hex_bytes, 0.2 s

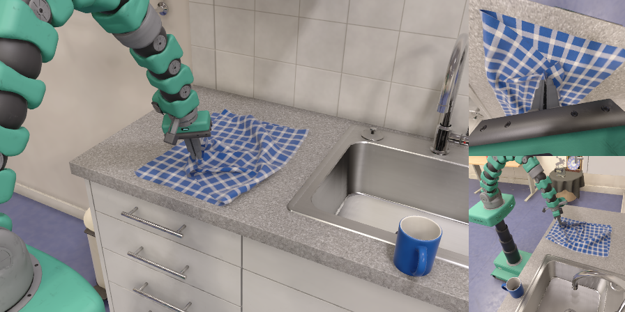R -101 640 1083, 16 96 25, -99 14 9, 2. Camera 713, 0 51 86, 100 1 0

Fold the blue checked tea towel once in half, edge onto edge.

7858CF60895C889746FBC
